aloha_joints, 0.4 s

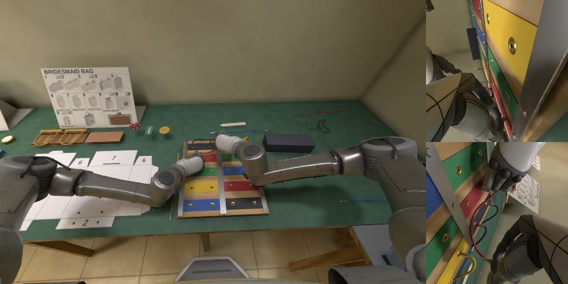R joints 52 49 -90 119 -21 -60 27, 613 -86 102, 84 -25 -49, 29 96 0, 0, tips 18 43 123, 20 58 124, 7 49 68, -11 47 60. L joints 50 47 -99 115 -34 -56 35, 566 69 36, 86 16 -49, -18 98 0, 0, tips 18 -42 123, 19 -58 124, 7 -49 67, -11 -47 60. Torso joints 732. Base. Head -2 49. Camera 133 -3 627, 66 -3 -75, -4 -100 0
[0.874, 0.820, -1.724, 2.006, -0.594, -0.973, 0.619, 0.00, 0.018, -0.042, 0.123, 0.019, -0.058, 0.124, 0.007, -0.049, 0.067, -0.011, -0.047, 0.060, 0.914, 0.853, -1.564, 2.083, -0.361, -1.039, 0.469, 0.00, 0.018, 0.043, 0.123, 0.020, 0.058, 0.124, 0.007, 0.049, 0.068, -0.011, 0.047, 0.060, 0.732, 0.000, 0.000, 0.000, -0.040, 0.848]

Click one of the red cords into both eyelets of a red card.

[0.885, 0.902, -1.739, 2.106, -0.599, -0.991, 0.614, 0.05, 0.017, -0.034, 0.122, 0.018, -0.067, 0.123, 0.007, -0.048, 0.071, -0.011, -0.045, 0.065, 0.901, 0.745, -1.585, 2.084, -0.373, -1.149, 0.443, 0.00, 0.019, 0.054, 0.118, 0.021, 0.049, 0.119, 0.007, 0.049, 0.068, -0.011, 0.047, 0.060, 0.731, 0.000, 0.000, 0.000, -0.041, 0.848]
